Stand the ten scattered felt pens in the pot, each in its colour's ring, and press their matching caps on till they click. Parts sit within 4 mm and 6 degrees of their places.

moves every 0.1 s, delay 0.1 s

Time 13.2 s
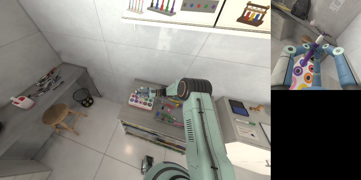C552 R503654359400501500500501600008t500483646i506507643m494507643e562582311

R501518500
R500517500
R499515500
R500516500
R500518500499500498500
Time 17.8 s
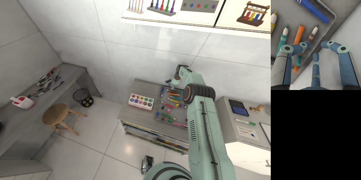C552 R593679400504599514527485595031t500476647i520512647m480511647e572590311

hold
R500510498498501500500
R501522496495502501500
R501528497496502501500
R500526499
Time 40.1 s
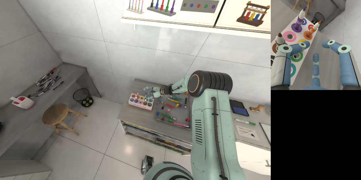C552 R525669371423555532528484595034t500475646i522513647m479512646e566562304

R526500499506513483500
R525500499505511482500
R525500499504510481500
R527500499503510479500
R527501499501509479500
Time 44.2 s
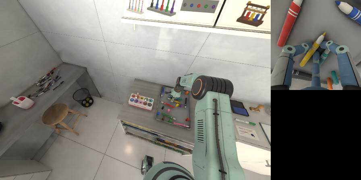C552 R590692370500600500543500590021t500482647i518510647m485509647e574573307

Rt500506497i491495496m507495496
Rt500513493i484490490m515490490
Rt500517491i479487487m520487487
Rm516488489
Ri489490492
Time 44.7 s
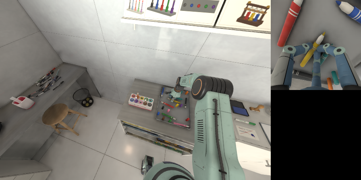C552 R590692370500600500543500590008t500483646i507507642m495507642e574573307

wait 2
R494483500499500505500
R485466500498500511500
R471460500498498519500
R458464499497495527500
R453468499498493530500
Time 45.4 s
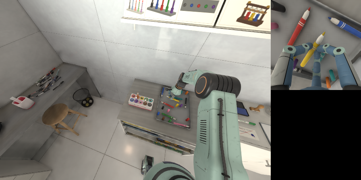C552 R580679370479598497540511591008t500483646i507507642m495507642e575566304

R452471499501492531500
R452474498502492532500
R453477499503493532500
R453479499505493532500
R455481498506493531500
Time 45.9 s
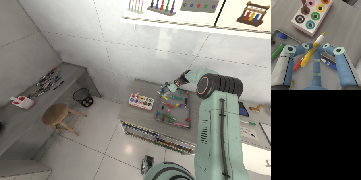C552 R553664369431572493516525596008t500483646i507507642m495507642e576570305

R455482498508494531500
R455484499509494531500
R455486499509495531500
R455488499510496531500
R459492498510497527500
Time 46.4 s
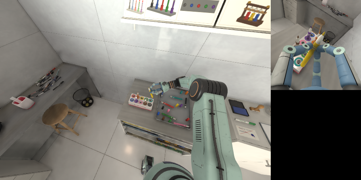C552 R528653368404525491494512599008t500483646i507507642m495507642e572583310

R469497499508498521500
R481499499504499513500
hold
hold
hold
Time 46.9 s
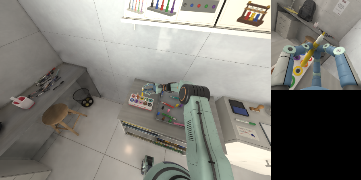C552 R517651367401501489489500599008t500483646i507507642m495507642e568591312

R499510499
R499519499
R500521499
R500518500
R500517500
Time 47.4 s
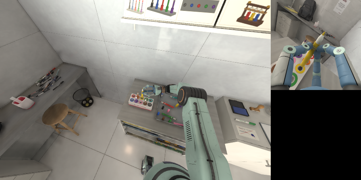C552 R517658367401501489489500599008t500483646i507507642m495507642e568598312

R500515500
R500516500500500499500
R500518500500500497500
R499516500501500489500
R499513500502500480500
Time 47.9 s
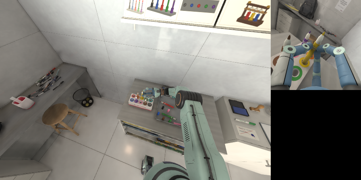C552 R517668367401505489489501599008t500483646i507507642m495507642e568603312

R500508500502500480500
R501506499502500483500
R500504499502500486500
R499502500502500487500t500516492
R499501500501500492500
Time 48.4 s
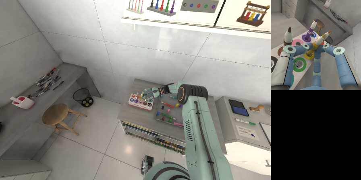C552 R517672367408538491490500599008t500483646i507507642m495508643e566588312

hold
hold
Rt500512494i492493494m508492494
Rt500504498i497497498m503497498
Rt500499500i501500500m499501500
Rt500497500i503501500m497502500
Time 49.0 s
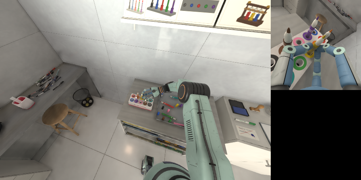C552 R517672367409540491490500599009t500482646i507508642m495508643e565586312

Rt500495500i504502500m496503500
Rt500492500i511504502m489504502
Rt500492501i514504504m488503503
Rt500497501i510503504m489502503
hold
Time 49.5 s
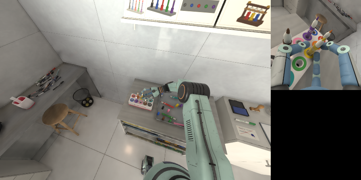C552 R516672367409540491490500599033t500474647i521512646m481512646e565586312

Rm496501501
R503499500499500499500
R514493501498500497500
R526487502497501493500
R532489500493503485500
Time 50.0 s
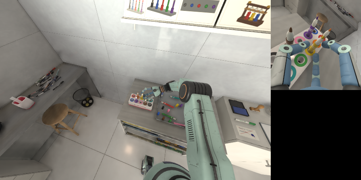C552 R522670367411545490491503599034t500474647i522513647m479513646e568583311

R534494497490505477500
R534498495489507474500
R536499494489508473500
R538501494491510472500
R539503493493511471500
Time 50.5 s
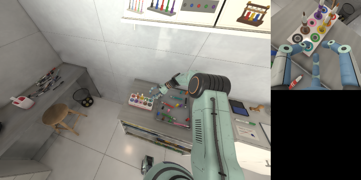C552 R543670365439578490512522597034t500474647i521513647m479513646e569566305

R539505492494511472500i501500500
R541506492495512472500
R541509492498513472500
R540513492500513472500
R530517493501510478500
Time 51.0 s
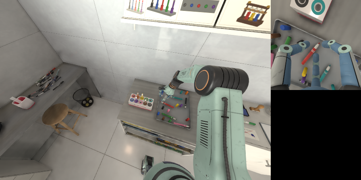C552 R566675360482598493544514589035t500474647i522513647m478513646e566555301

R521519496502507484500
R511513498501503491500
hold
R500501499500500499500
hold
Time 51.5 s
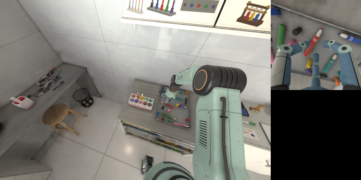C552 R572680359497600496551505586035t500474647i522513647m478513646e565556301

R500502500
R500510500
R501520500
R501525500
R500524500
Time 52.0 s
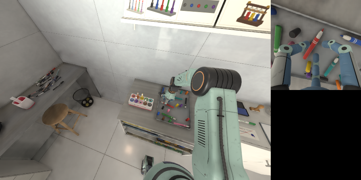C552 R572687359497600496551505586035t500474647i522513647m478513646e566561304

R500519500
R500512500
R500505500
hold
R500502499
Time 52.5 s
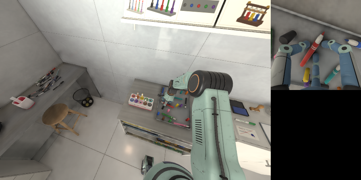C552 R572692359497600496551505586035t500474647i522512646m479513646e566565306

Rm499500501
Rt500506500i496498501m503498501
hold
Rt500506500i496498500m504498500
Rt500506500i494497500m505497500
Rt500506500m505497500
Rt500506500i495497500m505497500
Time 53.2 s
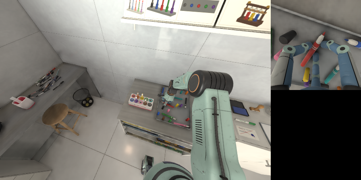C552 R573692360497600496551504586025t500482647i519510647m481511647e566565305

Rt500500499i499500499m506497499
Rt500503499i497498499m503498499
Rt500510496i489493495m510494495
Rt500517492i481489490m516489490
Rt500520489i477486486m520486487
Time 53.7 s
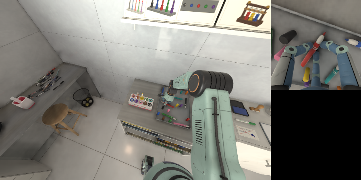C552 R572692359497600496551505586018t500484647i515510646m487510646e566565306

Ri482487488
Rt500519490i488489491m512489491
hold
hold
R500480500
R500458500501500499500
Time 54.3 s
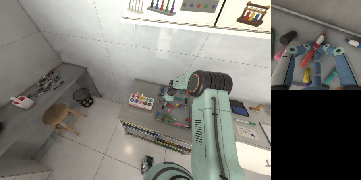C552 R572692359497600496551505586008t500485647i506509643m494509643e566563305

R497442500503500499500
R492438500504499499500
R482438502506496500500
R472441503507495500500
R462449504508494501500
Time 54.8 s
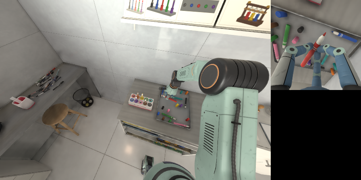C552 R567660360498600504548497588008t500485647i506509643m494509643e560539290

R454457505509496502500
R450468505514504507500
R451477505519514511500
R456484504521520513500
R459490503521522514500
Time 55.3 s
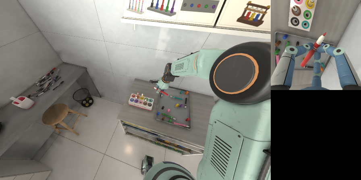C552 R541641363490594531557480580008t500485647i506509643m494509643e551525276

R462495503520523513500
R464497503518523512500
R463499504519524512500
R463500504519525510500
R463503503520524508500
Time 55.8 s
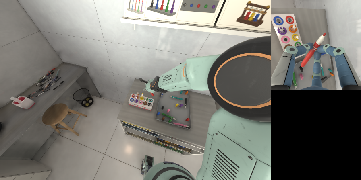C552 R521638366492574567589474539008t500485647i506509643m494509643e540524274

R464506503521524506500
R467508503522524504500
R469509503523523503500
R471511503525522502500
R474514503525522501500
